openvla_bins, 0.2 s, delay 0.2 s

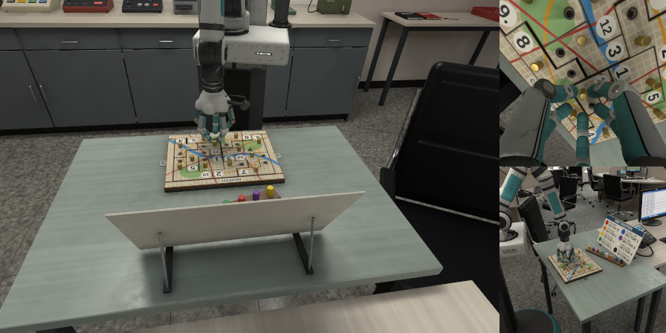R -110 -102 943, -4 79 61, -95 16 -27, 33, tips 0 -24 146, 23 -8 146, 15 20 146, -14 19 146, -23 -7 146. Base. Camera 568, 4 -79 -62

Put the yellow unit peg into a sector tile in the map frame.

142 139 113 129 126 126 56 128 128 128 128 128 128 128 128 128 128 128 128 128 128 128 128 128 128
